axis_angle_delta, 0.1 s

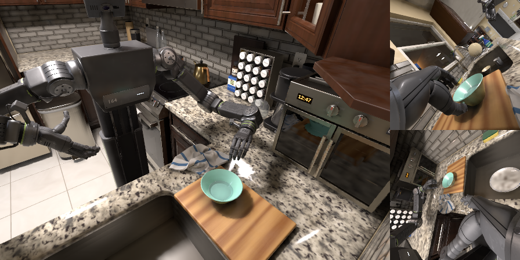R 311 -204 276, -46 88 -15, 73 27 -63, 81, tips 12 -31 89, 18 110 90, 3 111 91, -11 111 88, -26 106 69. L 538 219 113, 27 -56 -78, -37 69 -62, 46, tips 13 -10 105, 18 -69 105, 3 -68 105, -10 -69 102, -23 -71 92. Camera 915 -245 628, -66 49 -57, 59 80 1

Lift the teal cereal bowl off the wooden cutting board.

right position: -0.2 0.7 0.1; rotation: 0.82 0.57 0.00 4.5; thumb: 0.0 0.0 0.0; middle: 0.0 0.0 0.0; ring: 0.0 0.0 0.0; little: 0.0 0.0 0.0
left position: 0.5 -0.7 -0.5; rotation: -0.31 -0.55 -0.78 3.9; gripper: 4.6; thumb: 0.0 0.0 0.0; index: 0.0 0.0 -0.1; middle: 0.0 0.0 0.0; ring: 0.0 0.0 0.0; little: 0.0 -0.1 0.0
